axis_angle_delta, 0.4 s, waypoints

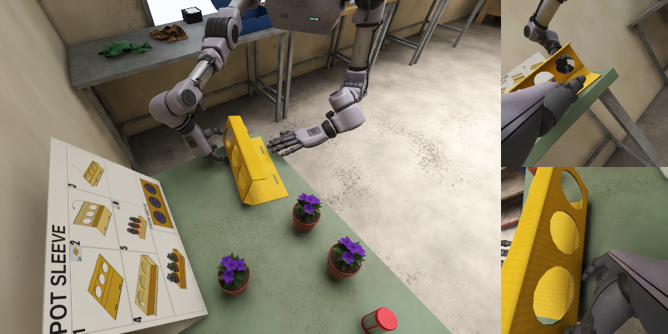R 597 -68 901, -75 20 -63, 64 46 -62, 47, tips 15 4 124, 24 88 125, 5 43 74, -11 40 66, -27 37 59. L 464 145 835, 22 -31 -92, -53 76 -38, 28, tips 56 -104 74, 30 -140 101, 5 -153 102, -20 -144 98, -44 -121 86. Base. Camera 1053 299 1445, -57 -33 -75, -45 89 -4

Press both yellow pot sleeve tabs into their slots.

right position: -0.1 -0.1 0.0; rotation: -0.56 0.60 -0.57 0.9; gripper: 4.7; thumb: 0.0 0.1 0.0; index: 0.0 0.1 0.1; middle: 0.0 0.0 0.0; ring: 0.0 0.0 0.0; little: 0.0 0.0 0.0
left position: 0.1 -0.1 -2.5; rotation: 0.63 0.70 0.33 0.1; gripper: 2.8; thumb: 0.0 0.0 0.0; index: 0.0 -0.3 -0.4; middle: 0.0 0.1 0.0; ring: 0.0 0.0 0.0; little: 0.0 -0.2 -0.3
base: 0.0 0.0 0.0
